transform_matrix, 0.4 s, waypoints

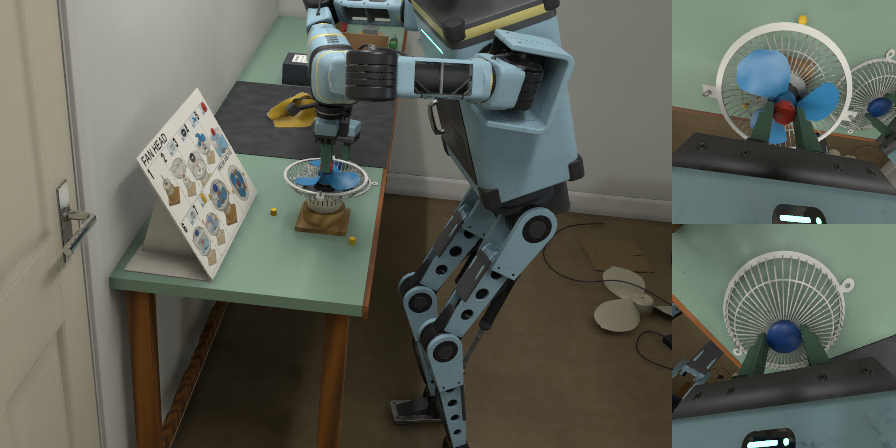R 316 -163 54, 0 -1 -100, 85 -53 0, 45. L 379 48 153, 0 0 -100, -32 -95 0, 28. Base. Camera 733 1821 991, -19 -86 -48, -98 18 6
right matrix: 0.529 0.849 -0.002 0.316 0.849 -0.529 -0.005 -0.163 -0.006 0.001 -1.000 0.054; gripper: 0.045
left matrix: 0.948 -0.319 0.001 0.379 -0.319 -0.948 -0.001 0.048 0.001 0.001 -1.000 0.153; gripper: 0.028
base: 0.000 0.000 0.000

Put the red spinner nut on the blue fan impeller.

right matrix: 0.529 0.849 -0.003 0.316 0.849 -0.529 -0.005 -0.163 -0.006 0.000 -1.000 0.054; gripper: 0.035
left matrix: 0.376 -0.927 0.000 0.379 -0.926 -0.376 -0.001 0.049 0.001 0.000 -1.000 0.153; gripper: 0.000
